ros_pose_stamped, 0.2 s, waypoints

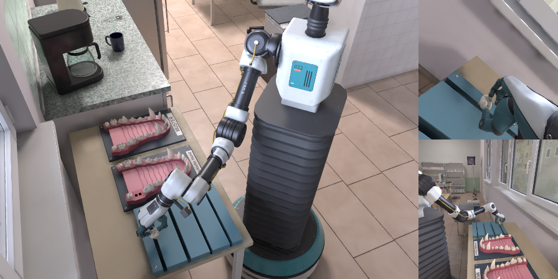R 639 -310 34, 3 -2 -100, 81 -59 4, 16, tips 17 24 107, 18 68 108, 7 44 66, -10 41 59, -21 40 53. Base. Camera 1180 160 1145, -65 -31 -69, -42 91 0
pose: {position: {x: 0.6386, y: -0.3100, z: 0.0338}, orientation: {x: 0.891, y: 0.453, z: 0.010, w: 0.018}}
gripper: {position: 0.0163}
thumb: {thumb_x: 0.0172, thumb_y: 0.0245, thumb_z: 0.1067}
index: {index_x: 0.0175, index_y: 0.0679, index_z: 0.1082}
middle: {middle_x: 0.0066, middle_y: 0.0436, middle_z: 0.0657}
ring: {ring_x: -0.0096, ring_y: 0.0406, ring_z: 0.0587}
little: {little_x: -0.0214, little_y: 0.0403, little_z: 0.0529}
base: {forward: 0.0000, left: 0.0000, turn_left: 0.000}

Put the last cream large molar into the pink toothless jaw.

pose: {position: {x: 0.6127, y: -0.3425, z: 0.0422}, orientation: {x: 0.808, y: 0.588, z: 0.013, w: 0.015}}
gripper: {position: 0.0017}
thumb: {thumb_x: 0.0175, thumb_y: 0.0274, thumb_z: 0.1054}
index: {index_x: 0.0182, index_y: 0.0634, index_z: 0.1066}
middle: {middle_x: 0.0066, middle_y: 0.0436, middle_z: 0.0648}
ring: {ring_x: -0.0097, ring_y: 0.0410, ring_z: 0.0582}
little: {little_x: -0.0212, little_y: 0.0406, little_z: 0.0524}
base: {forward: 0.0001, left: 0.0000, turn_left: 0.000}
